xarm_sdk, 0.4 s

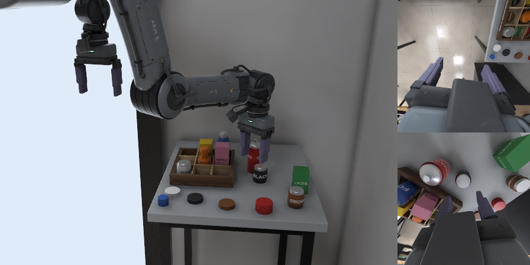R 442 -433 94, -1 1 -100, -51 -86 0, 58. L 320 -21 288, 0 0 -100, 0 -100 0, 94. Base. Camera -601 -572 555, 90 26 -35, 28 -96 0
right.set_servo_cartesian([441.5, -433.4, 93.8, -179.7, 0.5, -30.8])
right.set_gripper_position(526)
left.set_servo_cartesian([320.4, -21.4, 288.1, -180.0, -0.1, 0.0])
left.set_gripper_position(850)
base.move(0.0, 0.0, 0.0)

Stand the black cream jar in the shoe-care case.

right.set_servo_cartesian([463.7, -451.9, 72.3, -180.2, 0.0, -26.3])
left.set_servo_cartesian([319.6, -21.3, 287.9, -180.0, 0.0, 0.0])
